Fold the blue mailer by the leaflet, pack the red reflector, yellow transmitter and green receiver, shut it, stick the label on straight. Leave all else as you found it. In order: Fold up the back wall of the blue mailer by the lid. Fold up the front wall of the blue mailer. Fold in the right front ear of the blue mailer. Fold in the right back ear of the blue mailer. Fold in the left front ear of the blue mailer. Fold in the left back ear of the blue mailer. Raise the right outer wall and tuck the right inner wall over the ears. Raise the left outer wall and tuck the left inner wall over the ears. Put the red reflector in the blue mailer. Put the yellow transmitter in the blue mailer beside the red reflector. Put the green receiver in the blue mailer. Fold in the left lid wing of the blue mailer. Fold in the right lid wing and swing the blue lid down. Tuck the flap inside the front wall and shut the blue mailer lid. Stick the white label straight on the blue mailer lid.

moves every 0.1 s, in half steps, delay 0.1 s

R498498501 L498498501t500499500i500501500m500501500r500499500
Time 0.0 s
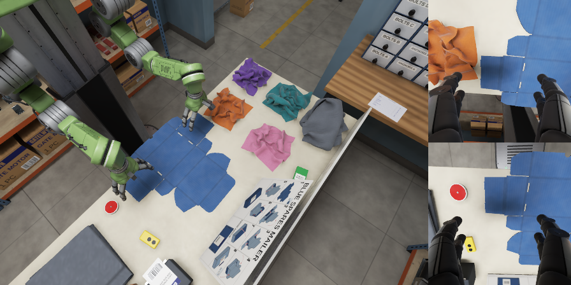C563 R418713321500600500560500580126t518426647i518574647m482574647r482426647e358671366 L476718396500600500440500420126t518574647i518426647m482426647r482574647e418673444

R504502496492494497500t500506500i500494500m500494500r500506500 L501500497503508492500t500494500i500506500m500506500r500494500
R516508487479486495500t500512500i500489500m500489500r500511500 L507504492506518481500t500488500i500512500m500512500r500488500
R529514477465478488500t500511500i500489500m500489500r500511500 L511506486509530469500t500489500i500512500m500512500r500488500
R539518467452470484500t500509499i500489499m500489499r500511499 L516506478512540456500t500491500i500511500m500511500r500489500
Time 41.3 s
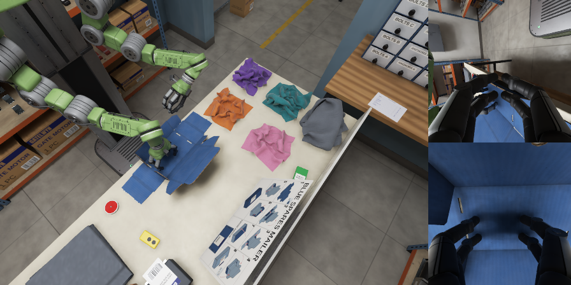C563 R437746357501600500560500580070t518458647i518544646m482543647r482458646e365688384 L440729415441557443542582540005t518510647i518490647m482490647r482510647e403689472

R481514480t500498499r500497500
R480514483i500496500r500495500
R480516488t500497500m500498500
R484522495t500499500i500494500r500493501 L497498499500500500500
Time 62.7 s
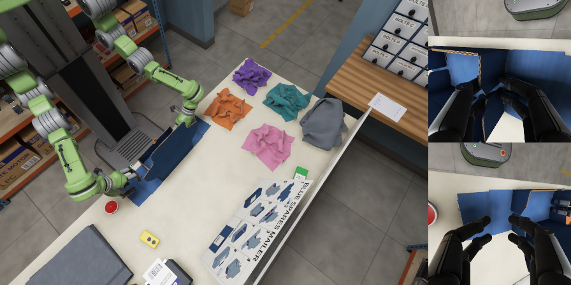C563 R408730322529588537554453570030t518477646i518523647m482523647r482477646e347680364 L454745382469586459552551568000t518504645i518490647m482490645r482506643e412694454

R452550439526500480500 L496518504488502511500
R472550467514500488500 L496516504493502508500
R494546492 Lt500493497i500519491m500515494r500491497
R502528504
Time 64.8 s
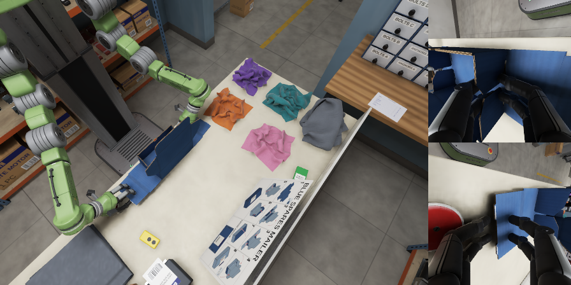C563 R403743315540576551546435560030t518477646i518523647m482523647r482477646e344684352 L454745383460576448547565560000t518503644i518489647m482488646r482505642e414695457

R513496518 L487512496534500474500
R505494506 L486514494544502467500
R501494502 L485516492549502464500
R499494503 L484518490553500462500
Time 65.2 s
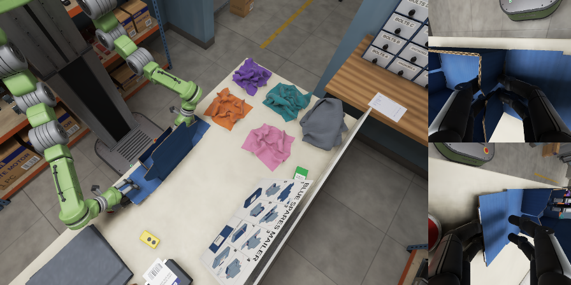C563 R406742319541575552546433559030t518477646i518523647m482523647r482477646e344684354 L454746382476592468557540572000t518502644i518489647m482490645r482505642e411693453

R499490503502500499500 L484518490554500461500t501495498i500520491m500512495r500492498
R500488500503500496500 L485518492552500461500
R502484499503500496500 L485518492552500461500
R501480502505500497500 L486516494552500461500
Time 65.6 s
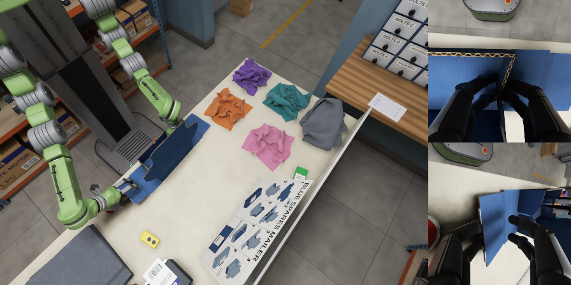C563 R406741320542573553545432558030t518477646i518523647m482523647r482477646e344683354 L453746381504600505561493579000t518506645i518492645m482493643r482508644e407689441

R501476502507500496500 L488514495548500462500t500488495i500513495m500508498r500488495
R503466505508500494500 L489514496542500468500i500511496m500507498r500487494
R513448521512498489500 L491512500524500481500
R524434535518500487500t501501500e502486504 Lt501483492i500510496m500505498r500484492
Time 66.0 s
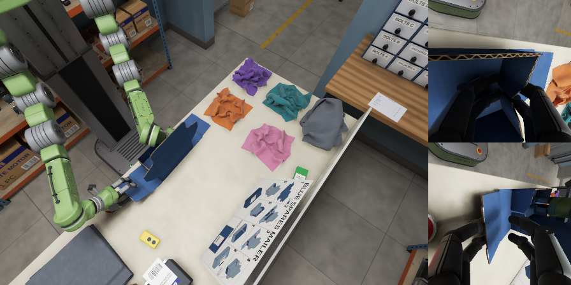C563 R406735320544569557543428555031t518477647i518523647m482523647r482477647e344681353 L452746379530587538554451569002t518512648i518495645m482495643r482512646e403684426

R533434544521500485500e504494507
R535440547522500482500e506500508
R537454551526500480500e506508508 L496508504t500485493r500483491
R539464550529500477500
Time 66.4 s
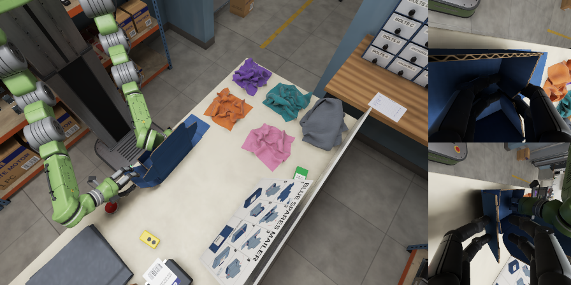C563 R413721328552555566534417543031t519477647i518523647m482523647r482476647e344679355 L451746379532586540553449568000t518510647i518494644m482495643r482512646e403684425

R535478547532500475500t499501500
R528492537532500475500e508528498 Le498500496
R516512523532498475500 Li500509497m500505499r500483492
R505528511529500477500e510510484 Le500510496
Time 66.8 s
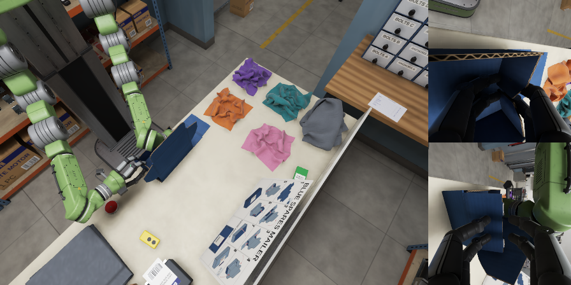C563 R421716338559529575518404523030t518477647i518523647m482523647r482476647e345683357 L451746379532586541552448568000t518510647i518494644m482495643r482512646e403684425

R498538501518500487500t500499500
R495544498504500496500t500497501
R494546496492500506500t500495501
R496548500482500513500
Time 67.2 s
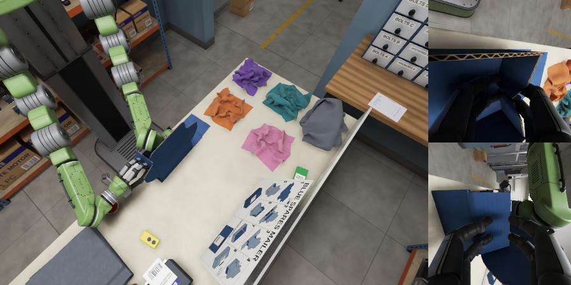C563 R421722338561512578507401509026t518482645i518523647m482523647r482480646e348685351 L451746379532586541552448568000t518510647i518494644m482495643r482512646e403685425

R501536506473500522500t500491502r500495502 Li500508498r500482491
R506522513465500529500t500494502 L497508504
R508504512460500531500t500500501i500499500r500498501
R507502514456500533500t500502500
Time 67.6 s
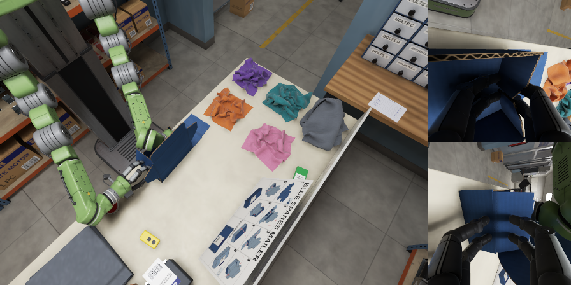C563 R421730338558534574521406527034t518475647i518524647m482524647r482477647e347687355 L451746379532586541552448568000t518510647i518494644m482495643r482512646e403685425

R507502514454500534500i500498500 L498506505494500505500
R509502513456500533500i500497499 L501502506486500512500
R505500511473500522500i500496499m500498500r500501499 L501502506491502509500t501485493r500480490
hold
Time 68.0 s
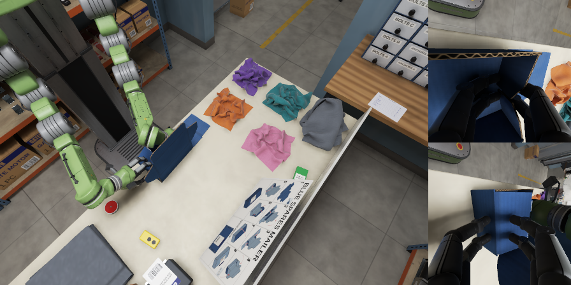C563 R422731340545568558541426554032t518477647i518525647m482524646r482476647e347686365 L451746379528589535555455571000t518508647i518493645m482495643r482511646e403685428

R498504501496500502500 L496504502500500500500
R498504501498500501500 Lt500486493m500506498r500483491
Ri500498500
R499502503496500504500 L497504504500500500500
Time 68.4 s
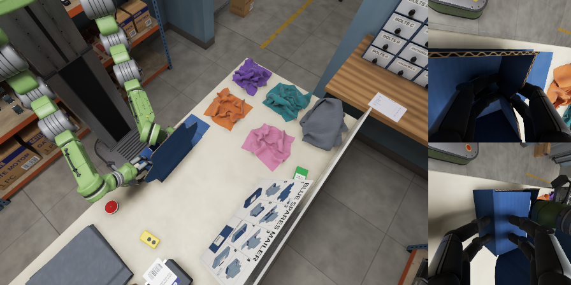C563 R422731340543571555544430556030t518477647i518523646m482523647r482477646e347686366 L452746380527590534556457571000t518508647i518493645m482494644r482510645e404685429

R504504507478500518500 L500504504489500510500
R508506512458500532500 L501502506478500518500
R510510515450500539500 L504500509473500522500
R509518513450500539500 L504500509471500523500
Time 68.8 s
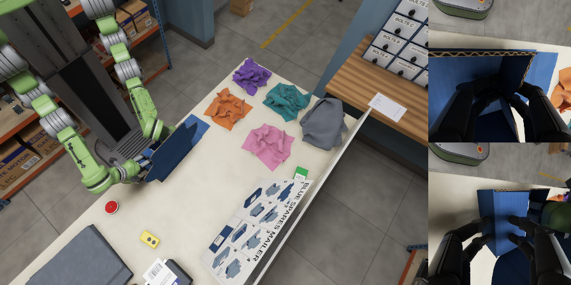C563 R423732341534584543551445566029t518477647i518522646m482523647r482477646e349686370 L452746380520594526558467575000t518507646i518493645m482494644r482509645e404686433

R506526513449500541500i500500501 L504500507471500523500i500511496m500508497
R505530511447502542500m500501500 L504500507472502521500
R504542507451500536500i500500501r500500501 L502500504482502513500
R503552505461500529500 Li500512496m500510496r500487494
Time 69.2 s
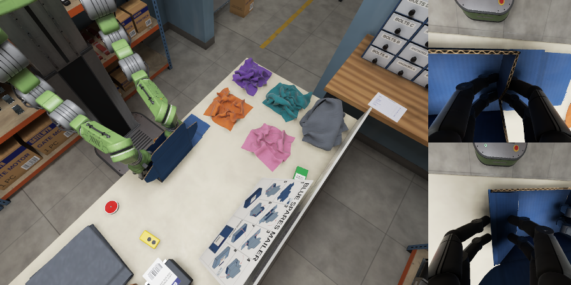C563 R424737343506599509561490578030t518477647i518522647m482523647r482477646e356686378 L452746381504600505562493579000t518506646i518492646m482492644r482507644e407689441

R499538503477500516500
Rr500501500
Li500513495r500488494
Ri500500499
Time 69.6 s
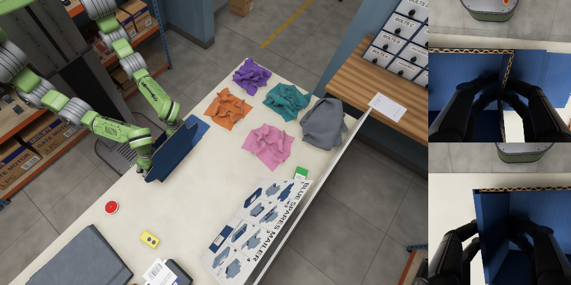C563 R424744343493599490561512578031t518476647i518523647m482523647r482476647e359689382 L453745381502600503562497579000t518506646i518492647m482492645r482507644e407689442

Rt500504500i500498500m500497500r500504500 L497502504498500501500t501486492i500517492m500514493r500485491
R497502499498500501500t500506500m500495500r500506500 L498502505490500503500t501480487i500526485m500524486r500476485
R497506499t500501500i500498500m500499500r500503499 L498502505482500505500t501479487i500528484m500525485r500475484
R497502499498500501500t500508497i500486495m500487496r500513495 L501502506479500508500t500479487
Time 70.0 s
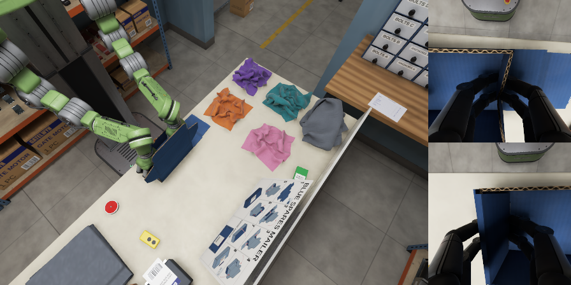C563 R424744342492599490561513578028t518479647i518522647m482522647r482478647e359689382 L453746381501600499562500579000t518505645i518492646m482493644r482506643e407689443

R497498499t500516493i500475489m500477490r500524489 L501502506479500513500
R496496497t500522490i500469485m500470485r500531485 L501502506482500513500
R496496497500500500500t500517492i500480490m500480490r500526487 L499502503486502512500
R496494497t500516493i500482492m500482492r500525488 L498502501490500507500
